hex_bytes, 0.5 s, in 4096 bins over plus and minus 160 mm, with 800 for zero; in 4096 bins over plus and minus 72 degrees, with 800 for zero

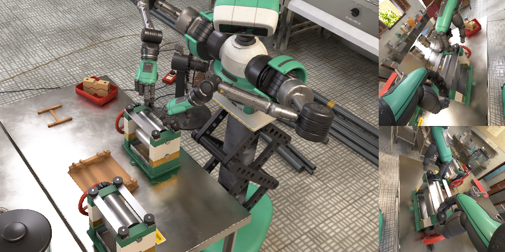R -69 988 1398, 0 100 0, -8 0 -100, 33, tips 16 25 124, 25 70 126, 7 77 127, -10 41 66, -22 39 60. L 28 990 1250, 0 100 0, 98 0 -21, 30, tips 15 -24 124, 24 -70 125, 6 -70 126, -10 -40 66, -22 -39 59. Base. Camera 1183, 5 62 78, 100 -7 0

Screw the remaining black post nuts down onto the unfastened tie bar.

800849806800800800B45800800800800800800800806800800800800800800800800800800800800800B1C8008008008008008008008008008008008008008008008047FB7FE
